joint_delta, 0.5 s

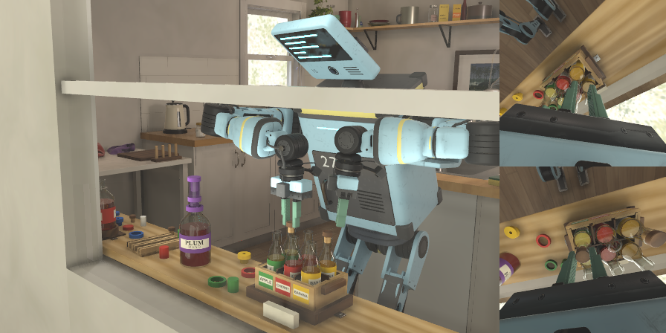R joints 118 12 -100 107 93 -79 95, 388 13 199, -1 1 -100, 1 100 1, 25. L joints 118 49 -95 131 -91 82 -150, 379 169 233, 7 -8 -99, 78 62 0, 20. Torso joints 441. Base. Camera 1446 905 599, -70 -69 -18, -71 71 0

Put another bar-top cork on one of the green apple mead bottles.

R500500500500500500500519 L500500500500500500500480 B500500500
